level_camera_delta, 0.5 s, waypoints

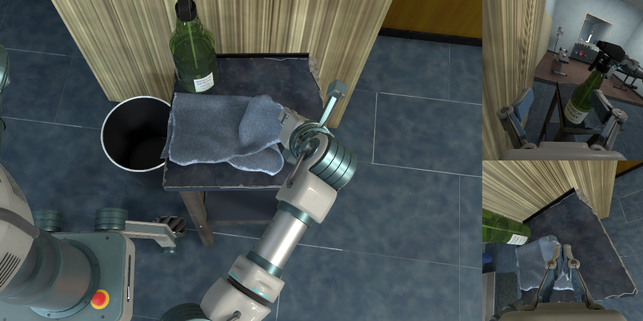R 79 867 385, -18 73 66, 87 42 -24, 2. L -189 759 636, 98 7 -18, -15 -27 -95, 96. Camera 1717, -1 95 33, 100 1 0

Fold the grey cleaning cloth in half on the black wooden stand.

R517463537501523493498 L500500500500500500500
